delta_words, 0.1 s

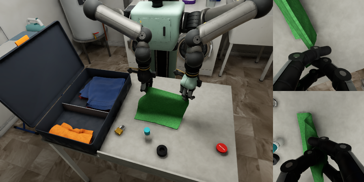R -17 665 681, -1 100 0, 32 0 95, 0, tips 0 -2 144, 23 -9 140, 0 13 149, -23 -10 141. L 200 664 609, 0 100 0, 75 0 66, 0, tips 0 -6 141, 23 12 140, 0 -18 151, -23 12 140. Base. Camera 853, -7 70 71, 99 10 0

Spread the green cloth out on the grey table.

R right 5 down 15 away 19 tipaway 0t500522485i500500500m500476490r500498498 L right 7 down 15 away 19 tipaway 0t500486489i500499500m500528488r500500500 B500500500
